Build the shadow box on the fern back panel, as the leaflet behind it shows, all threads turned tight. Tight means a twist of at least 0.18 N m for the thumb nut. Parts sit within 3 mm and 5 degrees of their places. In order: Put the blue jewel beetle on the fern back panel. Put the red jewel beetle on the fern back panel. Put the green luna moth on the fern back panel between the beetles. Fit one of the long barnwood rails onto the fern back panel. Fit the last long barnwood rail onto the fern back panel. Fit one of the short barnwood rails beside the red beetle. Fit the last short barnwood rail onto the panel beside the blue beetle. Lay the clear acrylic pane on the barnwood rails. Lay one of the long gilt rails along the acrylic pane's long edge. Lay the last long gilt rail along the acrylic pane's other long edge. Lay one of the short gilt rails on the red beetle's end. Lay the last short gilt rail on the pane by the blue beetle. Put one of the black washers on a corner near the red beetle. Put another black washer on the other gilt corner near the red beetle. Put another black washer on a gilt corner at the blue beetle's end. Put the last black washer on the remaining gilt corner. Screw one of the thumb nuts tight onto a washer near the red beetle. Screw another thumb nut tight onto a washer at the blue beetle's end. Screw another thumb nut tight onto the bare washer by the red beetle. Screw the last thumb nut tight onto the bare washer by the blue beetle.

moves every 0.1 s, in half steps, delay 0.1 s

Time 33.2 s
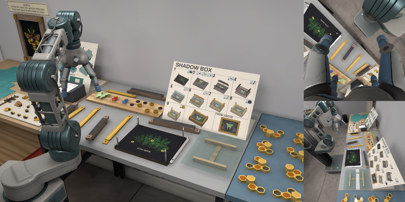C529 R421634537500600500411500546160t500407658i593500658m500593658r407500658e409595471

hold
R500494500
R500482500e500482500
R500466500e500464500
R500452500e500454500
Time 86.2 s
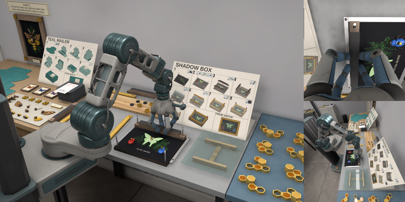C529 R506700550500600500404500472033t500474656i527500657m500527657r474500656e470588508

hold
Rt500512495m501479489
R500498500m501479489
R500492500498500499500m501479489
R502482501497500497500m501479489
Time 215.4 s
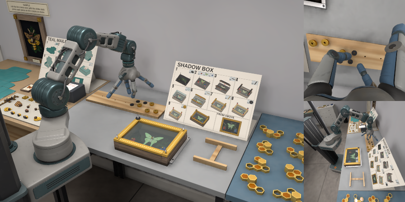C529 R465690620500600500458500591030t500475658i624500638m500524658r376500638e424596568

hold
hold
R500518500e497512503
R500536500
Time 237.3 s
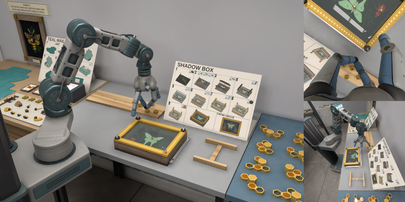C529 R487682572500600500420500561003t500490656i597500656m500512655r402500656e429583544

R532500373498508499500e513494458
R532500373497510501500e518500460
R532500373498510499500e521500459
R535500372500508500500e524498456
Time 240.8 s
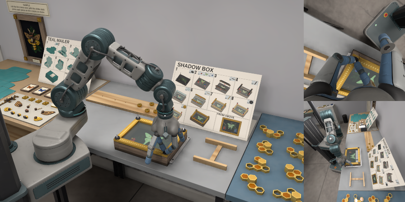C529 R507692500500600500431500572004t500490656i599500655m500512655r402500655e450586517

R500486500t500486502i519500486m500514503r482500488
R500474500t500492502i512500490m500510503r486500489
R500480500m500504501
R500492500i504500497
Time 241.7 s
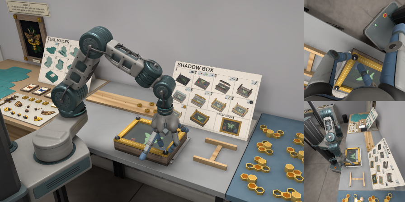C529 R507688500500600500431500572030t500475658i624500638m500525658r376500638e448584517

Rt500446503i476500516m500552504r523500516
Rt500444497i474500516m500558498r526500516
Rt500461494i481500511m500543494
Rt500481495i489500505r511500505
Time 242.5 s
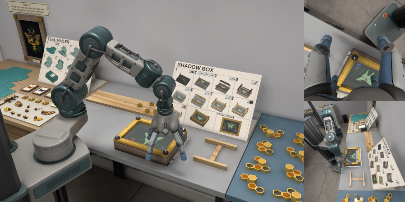C529 R507688500500600500431500572160t500407658i593500657m500593658r406500657e448585517

Rt500529507i484500505m500484505r516500505
Rt500529506i484500505m500484505
Rt500530503i483500504m500483504r517500504
Rt500528499i483500503m500483503r517500503
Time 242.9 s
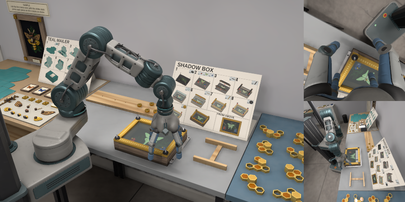C529 R507688500500600500431500572126t500435664i580500661m500579662r419500661e448585517

Rt500524498i483500503m500483503r517500503
Rt500519496i483500502m500483502r517500502
Rt500513495i483500501m500483501r517500501
Rt500508496i483500500m500484500r517500500
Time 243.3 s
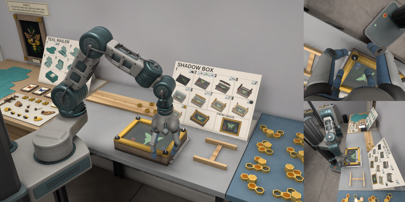C529 R507688500500600500431500572077t500463661i561500665m500560665r438500664e448585517

Ri486500499m500488499r516500499
Ri489500499m500491499r512500499
R498498504t500504499i479500493m500479492r522500493
R495490517m500481493
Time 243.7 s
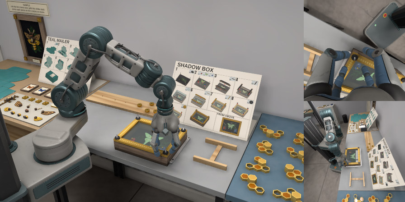C529 R507688500500600500431500572057t500469658i544500664m500545664r456500664e448585517

R488482540
R478484575t500501500
R468490606
R463498623500500500500
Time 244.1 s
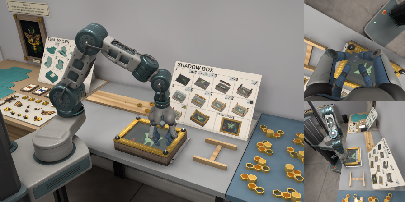C529 R503685512500600500431500573037t500472657i528500658m500528658r472500658e444583521

R461500627e454500548
R463500628
R461498627
R463500628
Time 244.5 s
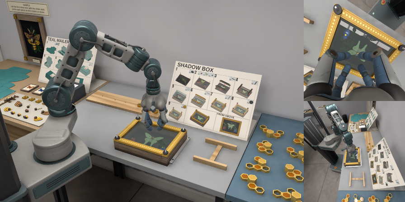C529 R495685539500600500431500573036t500472657i528500658m500528658r472500657e435582532

R463500628
R465500628
R473500629500504500500
R495500630500510500500
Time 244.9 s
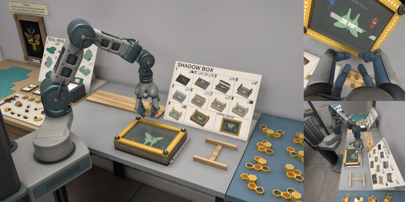C529 R487685566500600499432500573036t500472657i528500658m500528658r472500657e430583541

R518502626503516499500
R545506611503524499500
R560512591502526501500e560558550
R548526556502518501500
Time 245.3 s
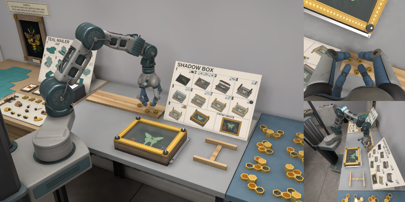C529 R492685591500600499442501582036t500472657i528500658m500528658r472500657e436590553

R524538525503510499500
R509526506
hold
hold
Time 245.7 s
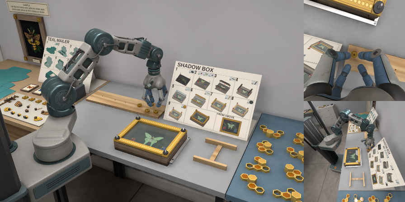C529 R497691597500600500448500585036t500472657i528500658m500528658r472500657e443597559

hold
R501500498
hold
R501510498
R500526500
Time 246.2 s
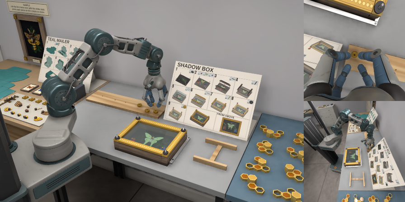C529 R497691596500600500448500585036t500472657i528500658m500528658r472500657e443597559

R500540500
R500542500
R500536500
R500528500
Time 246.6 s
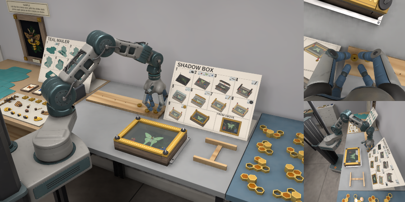C529 R497698596500600500448500585036t500472657i528500658m500528658r472500657e444600560

R500518500
hold
hold
hold
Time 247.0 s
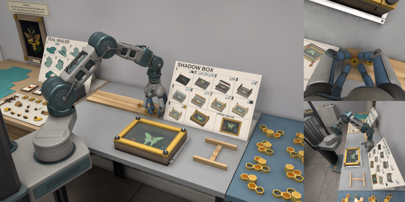C529 R497702596500600500448500585036t500472657i528500658m500528658r472500657e445602560

R500502500t500505500i495500500m500495500r505500500
hold
R500502500t500505500i495500500m500495500r505500500
Rt500505500i495500500m500495500r505500500
Rt500505500i495500500m500495500r505500500
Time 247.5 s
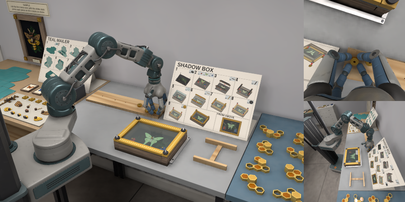C529 R497703596500600500448500585027t500477657i524500658m500523658r477500657e445602561

Rt500505500i495500500m500495500r505500500
Rt500500499i497500500m500499500r505500500
R501496498t500505497i492500496m500491496r508500496
R500474500t500511494i483500491m500483491r516500491
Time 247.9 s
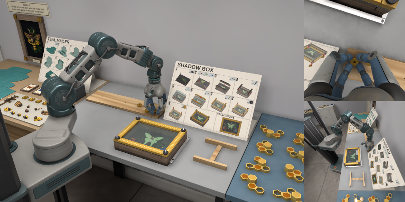C529 R497703596500600500448500585021t500480658i520500658m500521658r480500658e445602561

R497446497500496500500t500515492i477500486m500476486r522500486
R486418481500482500500t500514493i478500487m500477487r521500487
R471406460500464500500r521500488
R451428430500434500500m500478488
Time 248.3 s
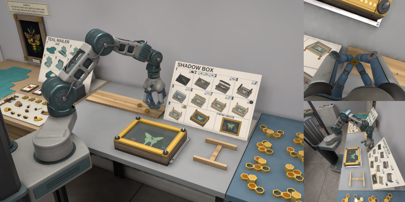C529 R496693595500600500443500582018t500482656i519500657m500519657r482500657e442596558

R433464406497410501500
R425490398497402501500e425454446
R430502407497410501500
R448512431499434502500
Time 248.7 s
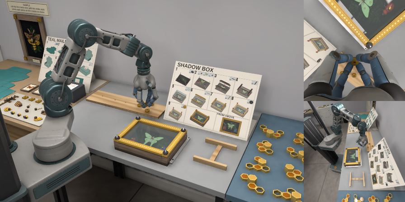C529 R484683577501600501408500538018t500482656i519500657m500519657r482500657e427583546

R470520458499458502500
R486516481497480501500
R494506493498494499500
R500500500
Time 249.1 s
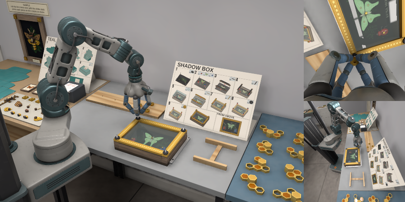C529 R476686567500600500400500504018t500482656i519500657m500519657r482500657e421580542

hold
hold
hold
R500504500500492500500
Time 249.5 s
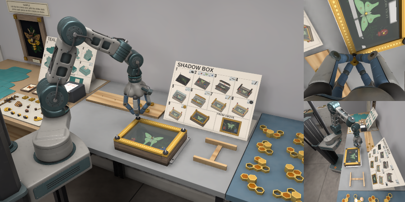C529 R476686567500600500400500504018t500482656i519500657m500519657r482500657e421580542

R500508500500482500500
R500510500500474500500
R500510500500470500500
R500510500500474500500
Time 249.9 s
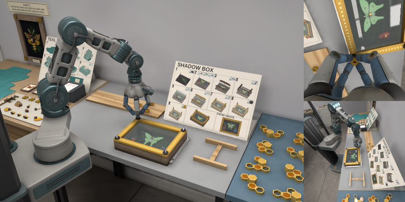C529 R476687567500600500400500493018t500482656i519500657m500519657r482500657e422581542

R500508500500480500500
hold
hold
R500500500500500500500
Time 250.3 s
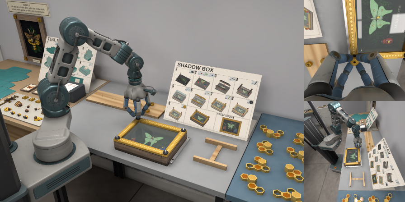C529 R476689567500600500402500478018t500482656i519500657m500519657r482500657e423581542

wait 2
R500502500
R500506500
R500506500
R501506498500502500500
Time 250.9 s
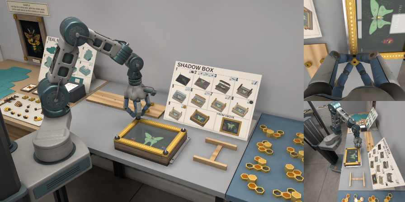C529 R476690567500600500402500478018t500482656i519500657m500519657r482500657e423581542

R501504498500518500500
R500502500500542500500
R500502500500576500500
R501502498500604500500
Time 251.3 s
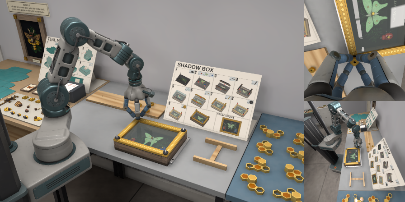C529 R476690567500600500400500499018t500482656i519500657m500519657r482500657e424581543

R501502498500618500500t500512494m500478487
R500502500500620500500
R500502500500620500500e493508501
R500502500500622500500
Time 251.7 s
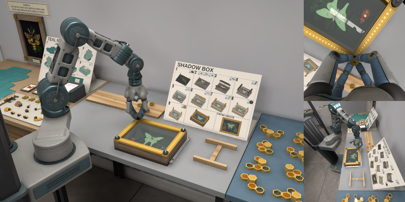C529 R476690567500600500432500574018t500482656i519500657m500519657r482500657e424581543

R498502499500622500500
R500502500500620500500
R500502500500620500500
R500502500500620500500
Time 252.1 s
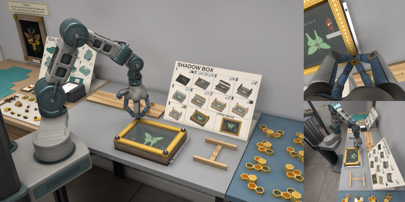C529 R476690567500600500514500599018t500482656i519500657m500519657r482500657e423582543

R500502500500620500500
R500502500500620500500
R500502500502618501500
R500502500502618501500e496508498
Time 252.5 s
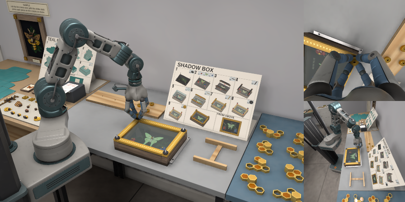C529 R476690567500600500585500553018t500482656i519500657m500519657r482500657e423582543

R500502500500620500500
R500502500500620500500
R500502500500620500500
R500502500500620500500
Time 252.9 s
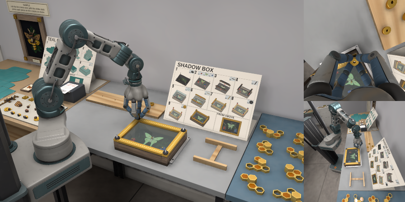C529 R476690567500600500595500469018t500482656i519500657m500519657r482500657e422583543

R500502500500620500500
R500502500500620500500
R500502500500620500500
R500502500500620500500
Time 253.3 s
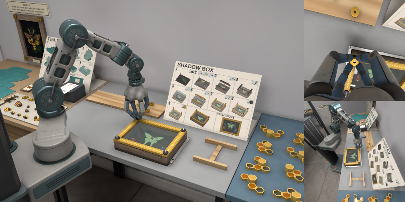C529 R476690567500600500527500404018t500482656i519500657m500519657r482500657e422583543

R500502500500620500500e496504498
R500502500501620498500
R500502500501620498500
R501502498500612500500
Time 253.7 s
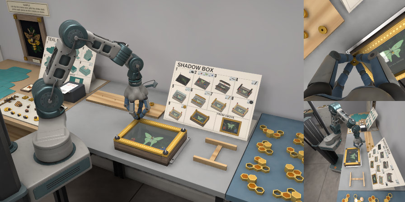C529 R476690567500600500443500418018t500482656i519500657m500519657r482500657e422584543

R501502498500570500500
R500502500500526500500
hold
hold
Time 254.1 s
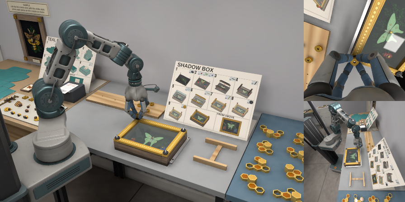C529 R476690567500600500421500439018t500482656i519500657m500519657r482500657e422584543

Rt500509496i483499491m500483491r516499492
R500502500500496500500t500503499i494500498m500494498r505500498
R500500500500490500500t500499500i501500500m500501500r499500500
R501500498500476500500t500497500i503500500m500503500r497500500
R501500498500438500500t500496500i504500500m500504500r496500500
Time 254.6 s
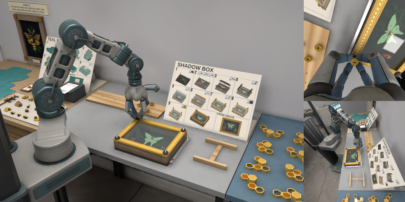C529 R476690567500600500424500436021t500480657i520500658m500520657r480500657e422584543

R500500500500404500500e497506501
R500498500500384500500i502500500m500502500
R498498499500380500500
R502500501500378500500i501500500m500501500r499500500
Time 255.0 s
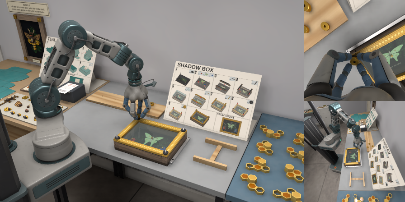C529 R475690567500600500483500401028t500477657i523500657m500524657r477500657e421584543

R502498501500378500500t500499500
R498498499500378500500t500498500i501500500m500501500r498500500
R498500499500378500500i501500500m500501500
R502500501500378500500
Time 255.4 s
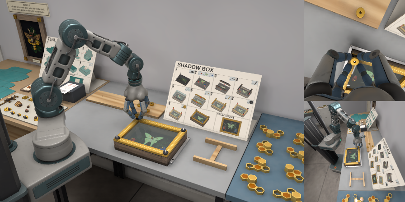C529 R476690567500600500566500425030t500475657i524500657m500524657r476500657e422583543

R502500501500378500500e498504499
R500500500500380500500
R498500499500380500500
R500498500500378500500
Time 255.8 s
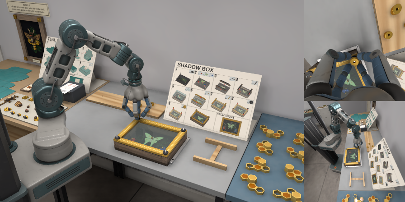C529 R476690567500600500600500503031t500475657i525500657m500525657r475500657e422583543

R501500498498378499500
R500500500500378500500
R500500500500378500500
R500500500500378500500
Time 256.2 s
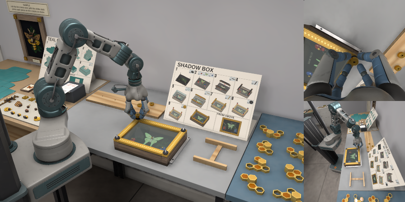C529 R476690567500600500560500580031t500475657i525500657m500525657r475500657e422582543

R500500500498378499500e499500502
R500500500498380499500
R500500500500380500500
R500500500500378500500
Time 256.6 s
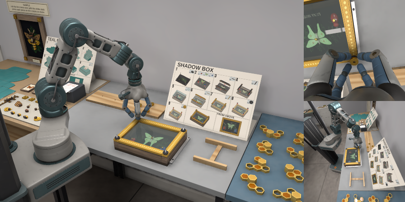C529 R476690567500600500476500597031t500475657i525500657m500525657r475500657e423582543

R500500500500378500500e496504500
R500500500500378500500
R498500499500378500500
R502500501500378500500
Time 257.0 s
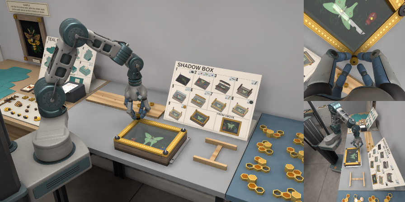C529 R475690567500600500405500532031t500475657i525500657m500525657r475500657e423582543

R502500501500388500500
R498500499500428500500
hold
R500498500501496498500
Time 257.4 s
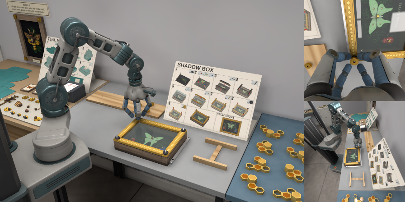C529 R476690567499600500402499479031t500475657i525500657m500525657r475500657e424581543

hold
R500500500
Rt500504500i495500500m500495500r504500500
hold
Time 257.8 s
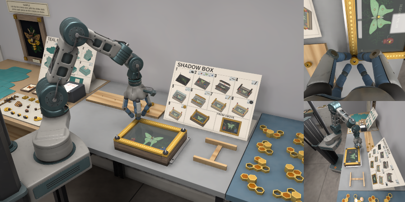C529 R476690567500600500402500479031t500475657i525500657m500525657r475500657e423581542

R500500500500504500500i495500500r504500500
R500500500500510500500t500504500i495500500m500495500r504500500
R500500500500524500500t500499500i500500499m500499500r505500500
R500500500500560500500t500501499i496500498m500496498r503500498
